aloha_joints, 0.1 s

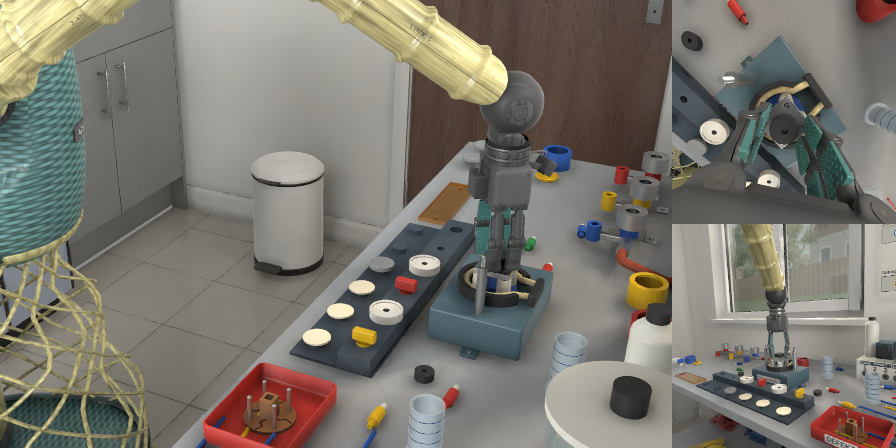R joints 129 13 8 76 -18 -55 -4, 901 -300 120, 0 0 -100, 17 -98 0, 44. Torso joints 554. Camera 680 -1482 747, -1 90 -45, 100 2 1
[2.258, 0.219, 0.144, 1.321, -0.308, -0.960, -0.074, 0.39, 0.554]

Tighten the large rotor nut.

[2.245, 0.286, 0.239, 1.322, -0.440, -0.986, -0.474, 0.39, 0.554]
